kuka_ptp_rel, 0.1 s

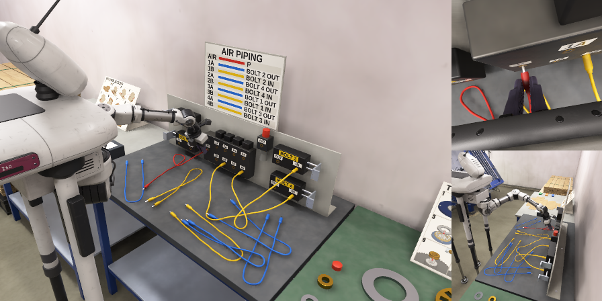R joints -58 106 103 88 -93 -55 -32, 888 149 961, 45 0 -89, 0 -100 -1, 12. Torso joints 648. Base. Camera -150 -853 1705, 69 57 -46, 65 -76 4

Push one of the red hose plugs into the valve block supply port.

PTP_REL {A1 0.23, A2 -0.12, A3 -0.03, A4 -0.38, A5 -0.01, A6 -0.08, A7 0.15}
GRIP(0.0)
SET_base({forward -0.3, left 0.0, turn_left 0.02})
